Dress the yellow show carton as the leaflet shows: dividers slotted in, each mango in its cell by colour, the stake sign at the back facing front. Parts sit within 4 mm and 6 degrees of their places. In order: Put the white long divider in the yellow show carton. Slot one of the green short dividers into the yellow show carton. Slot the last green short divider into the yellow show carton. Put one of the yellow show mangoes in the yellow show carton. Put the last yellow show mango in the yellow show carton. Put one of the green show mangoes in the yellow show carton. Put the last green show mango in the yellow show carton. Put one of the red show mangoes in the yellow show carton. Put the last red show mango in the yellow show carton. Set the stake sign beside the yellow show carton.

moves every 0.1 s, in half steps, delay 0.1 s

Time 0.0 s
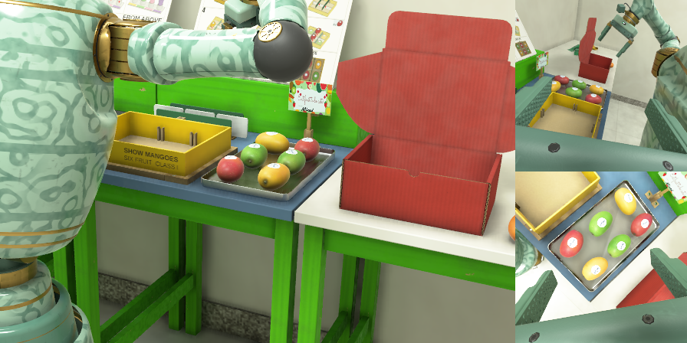C520 R500570611503590543576470558110e510552523 L387557651596506474474500403110e298615651

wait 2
R497500508502498504500
R496500519502492511500
R495500534503488517500e525512533
R493502547505484521500e533520547
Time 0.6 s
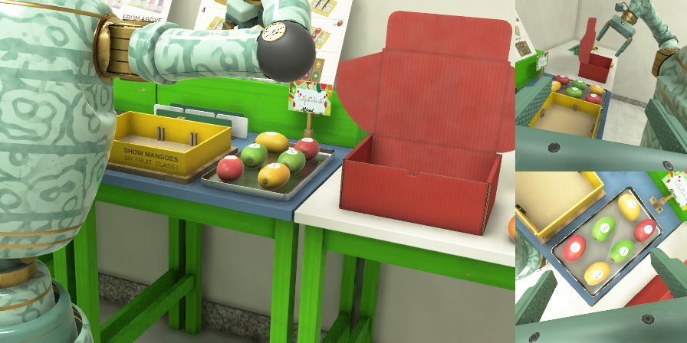C520 R499570614497590543575474560110e511552525 L387557651596506474474500403110e298615651

R488504560504480525500e539524561
R482504571503478530500e540518574
R477506582503476532500e539518586
R471510593501474533500e535516598
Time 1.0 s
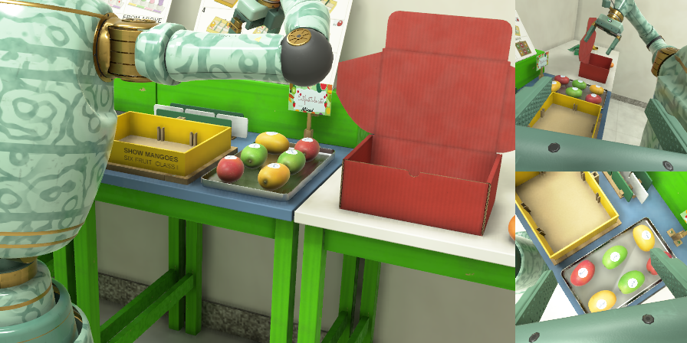C520 R496572628471586543569488571110e519557538 L387557651596506474474500403110e298615651

R465514601499474532500e529508611
R457518608496474529500e521502620 Le498500499
R449522612495476524500e511492630 L498498499
R444526613493478517500e498482630
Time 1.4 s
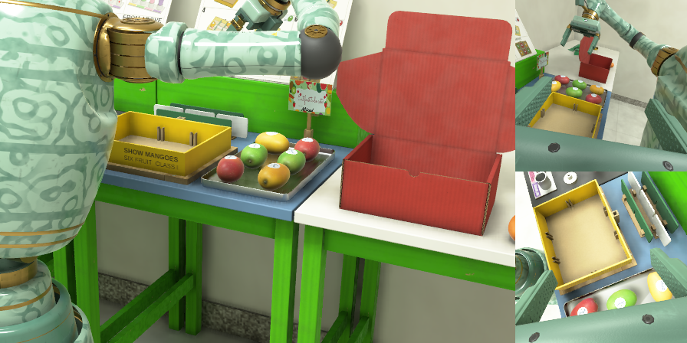C520 R488575651444577532554505584110e526559563 L387557651596506474474500403110e298615651

R442530612492482511500e485472628
R443532607492486504500e472464621
R446536600492488497500e462462611
R454536593494492491500e454460603
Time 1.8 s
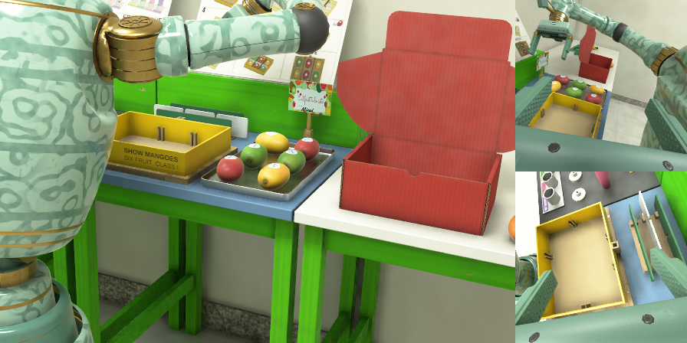C520 R475582675436575517541515590110e523553592 L387557651596506474474500403110e298614651

R463530587498494486500e447458592
R472522579501496481500e443454577
R480516567504500478500e444456566
R489510562507500478500e446460552
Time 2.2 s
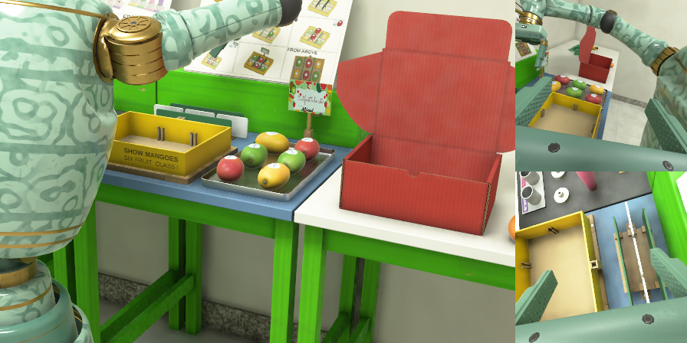C520 R468589693444582512539512591110e511544613 L387557651596506474474500403110e298614651

R495502554507500480500e449464545
R498496543506500482500e457474531
R499494532506500485500e466478519
R502496521506502489500e480484510
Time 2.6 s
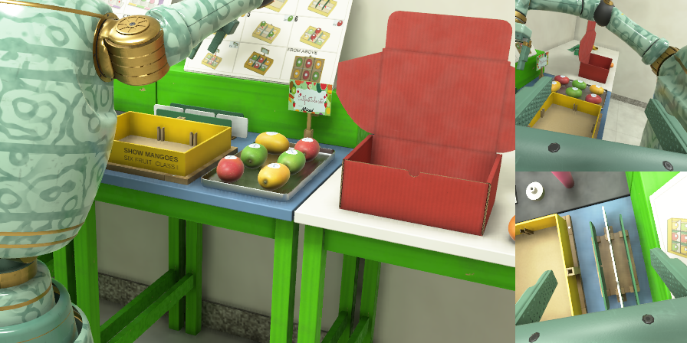C520 R467589704456589515539503592110e500537623 L387557651596506474474500403110e298614651

R502496511e489490504
R500498503501500498500e496498502
hold
hold
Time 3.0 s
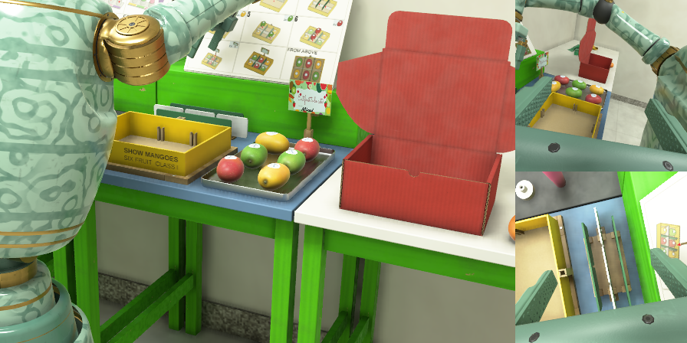C520 R467589706460590517540500592110e497534625 L387557651596506474474500403110e298614651

hold
R500498497
hold
R500498497
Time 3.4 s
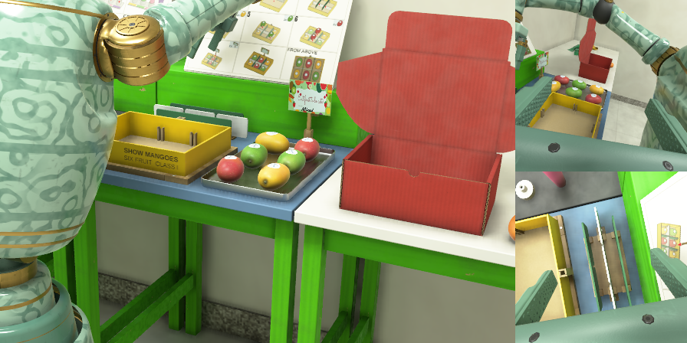C520 R467589706460590517540500592110e497535625 L387557651596506474474500403110e298614651

hold
R500498497
hold
hold
R501512498500500500460 L484500501
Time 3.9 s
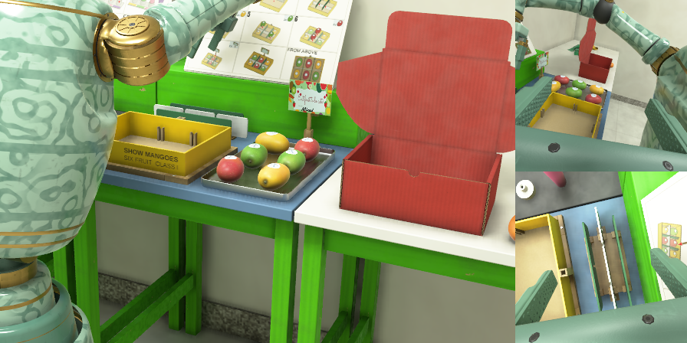C520 R467589706460590517540500592110e497534625 L387557651596506474474500403110e298614651

R501530498500500500460 L467500508
R500550500500500500460 L445500517
R500566500501502498460 L429498519
R501584498501502498464 L423498520e467500471
